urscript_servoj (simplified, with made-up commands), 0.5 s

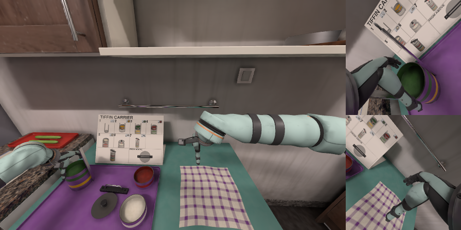R joints 107 54 -81 110 -139 94 -125, 527 -71 245, 0 0 -100, 100 0 0, 81, tips 13 -10 103, 18 89 104, 3 90 105. L joints 27 77 -13 89 87 -69 34, 542 499 116, 1 1 -100, -100 -5 -1, 81, tips 12 17 100, 18 -98 98, 3 -97 100. Torso joints 223. Base. Camera 170 6 578, 90 4 -43, 4 -100 0
right: servoj([1.8715, 0.9375, -1.4086, 1.9188, -2.4335, 1.6358, -2.1733])
right: rq_move(0)
right: set_thumb([0.013, -0.010, 0.103])
right: set_index([0.018, 0.089, 0.104])
right: set_middle([0.003, 0.090, 0.105])
left: servoj([0.4788, 1.3361, -0.2211, 1.5472, 1.5130, -1.2017, 0.5895])
left: rq_move(0)
left: set_thumb([0.012, 0.017, 0.100])
left: set_index([0.018, -0.098, 0.098])
left: set_middle([0.003, -0.097, 0.100])
set_torso([0.223])
set_base([0.000, 0.000, 0.0000])

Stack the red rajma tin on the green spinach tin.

right: servoj([1.8737, 0.9380, -1.4122, 1.9180, -2.4307, 1.6319, -2.1715])
left: servoj([-0.0658, 1.5720, 0.1748, 1.9298, 1.5558, -1.1072, 0.7936])
left: set_thumb([0.012, 0.025, 0.095])
left: set_index([0.018, -0.103, 0.095])
left: set_middle([0.003, -0.103, 0.097])
